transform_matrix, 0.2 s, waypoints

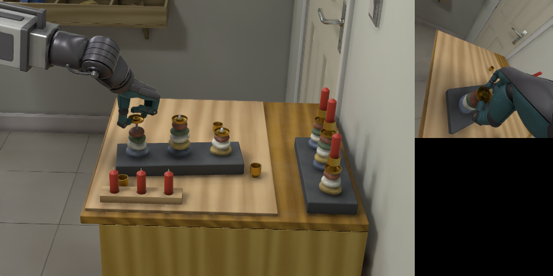R 595 -51 926, 0 0 -100, 73 68 0, 13, tips 18 25 104, 17 74 105, 7 32 73, -8 29 66, -17 31 59. Base. Camera 572 -1483 1667, 12 87 -48, 99 -12 3
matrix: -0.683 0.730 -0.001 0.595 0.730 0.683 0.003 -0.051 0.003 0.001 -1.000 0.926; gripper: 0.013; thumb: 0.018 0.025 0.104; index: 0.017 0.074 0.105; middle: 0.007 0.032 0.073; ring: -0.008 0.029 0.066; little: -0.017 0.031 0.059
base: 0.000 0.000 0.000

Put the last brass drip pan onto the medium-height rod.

matrix: -0.683 0.730 0.019 0.596 0.730 0.683 -0.001 -0.051 -0.014 0.013 -1.000 0.921; gripper: 0.000; thumb: 0.018 0.028 0.103; index: 0.018 0.070 0.104; middle: 0.007 0.032 0.074; ring: -0.008 0.028 0.067; little: -0.016 0.031 0.060
